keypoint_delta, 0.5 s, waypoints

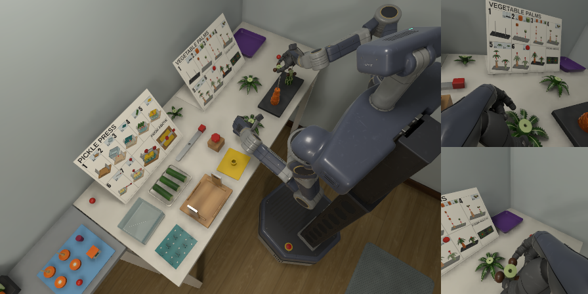R 240 931 943, -56 82 8, 14 -1 99, 22, tips 15 21 124, 15 71 125, 6 45 64, -10 43 57, -22 42 51. L 96 1096 752, 43 68 59, 81 0 -58, 32, tips 15 -14 124, 15 -79 125, 7 -44 74, -10 -40 66, -21 -39 60. Base. Camera 1170, -3 87 49, 100 3 0

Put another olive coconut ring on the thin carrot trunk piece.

R507505474505500516501501486t501504499i501496500m500500501r500499501l501499501 L500500500500500501500500501t500500500i500500500m500500500r500500500l500500500 B500500500
